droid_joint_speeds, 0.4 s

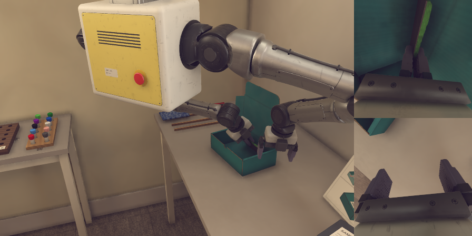R joints 5 82 -54 134 46 -52 31, 248 -338 951, 11 18 -98, 48 -87 -11, 94. L joints 38 -1 -89 84 8 -67 151, 402 -177 882, 49 -30 -82, 70 -43 57, 7. Torso joints 502. Base. Camera -692 -619 1565, 72 53 -44, 57 -82 -6

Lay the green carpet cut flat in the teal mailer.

[0.00, 0.00, 0.00, 0.00, 0.00, 0.00, 0.00, 0.00, 0.00, 0.00, 0.00, 0.00, 0.00, 0.00, 0.00, 0.70, 0.000, 0.000, 0.000, 0.000]
